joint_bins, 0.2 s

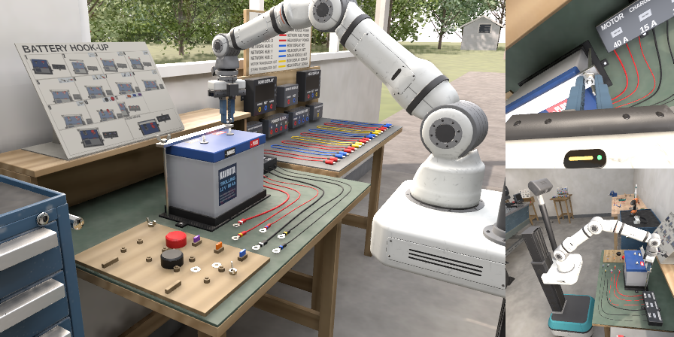R joints 9 46 63 0 70 16, 728 -105 233, 0 0 -100, -42 -91 0, 14. Torso joints 467. Base. Camera -48 1008 487, 50 -82 -30, -85 -52 1

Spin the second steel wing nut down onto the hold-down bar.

129 127 130 129 127 210 0 128 128 128 128
